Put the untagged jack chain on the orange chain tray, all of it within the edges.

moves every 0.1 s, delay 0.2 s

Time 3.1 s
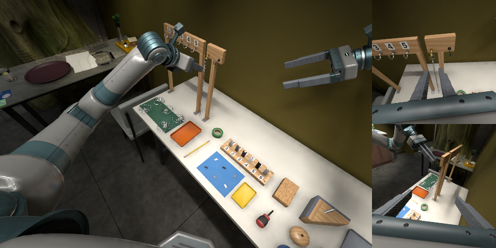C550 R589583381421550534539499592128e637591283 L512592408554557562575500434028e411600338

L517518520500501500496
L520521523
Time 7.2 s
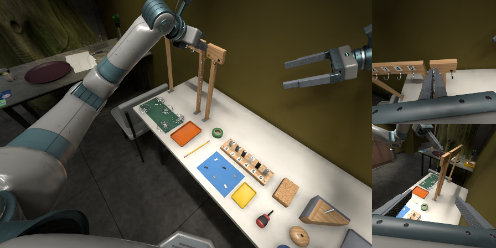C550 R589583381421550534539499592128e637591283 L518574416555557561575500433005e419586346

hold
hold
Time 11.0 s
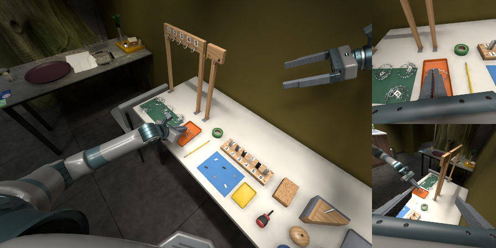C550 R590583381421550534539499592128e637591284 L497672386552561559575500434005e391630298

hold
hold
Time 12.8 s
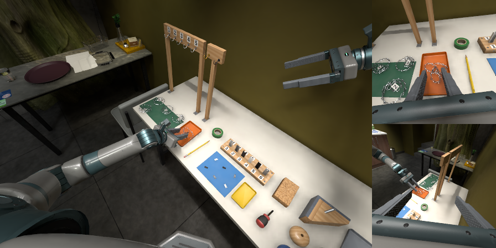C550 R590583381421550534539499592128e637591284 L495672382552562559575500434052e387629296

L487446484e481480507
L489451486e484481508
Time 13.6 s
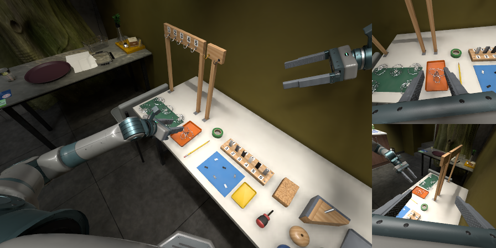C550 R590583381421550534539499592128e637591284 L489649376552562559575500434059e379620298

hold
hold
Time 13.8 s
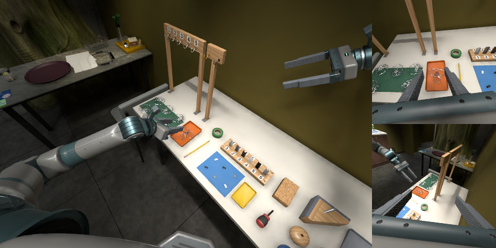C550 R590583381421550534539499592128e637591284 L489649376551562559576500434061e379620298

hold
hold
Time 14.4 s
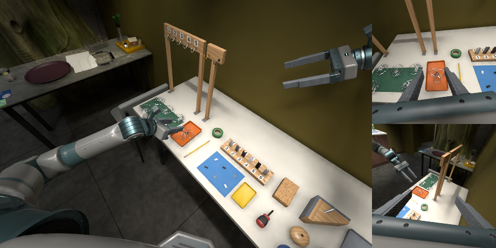C550 R590583381421550534539499592128e637591284 L489649376551562559576500434061e379620298

hold
hold
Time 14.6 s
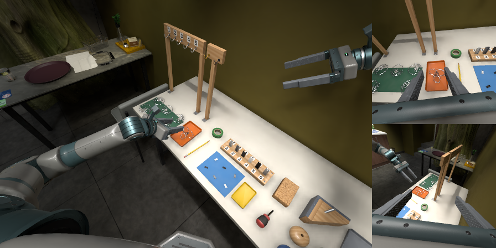C550 R590583381421550534539499592128e637591284 L489649376551562559576500434061e379620298

done
